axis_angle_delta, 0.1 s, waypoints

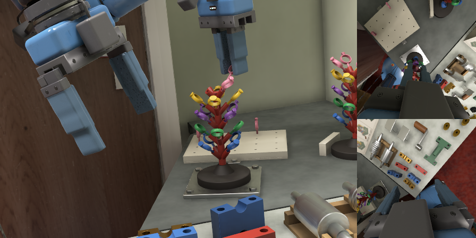R 433 -205 213, 34 1 -94, -46 -87 -18, 94. L 579 150 206, 7 5 -100, 62 -79 0, 22. Base. Camera 548 -781 350, -8 97 -24, 99 5 -11

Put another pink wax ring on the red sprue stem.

right position: 0.0 0.0 0.0
left position: -0.4 -0.4 -0.5; rotation: 0.46 -0.70 -0.54 0.7; gripper: 2.1
base: 0.0 -0.1 0.0
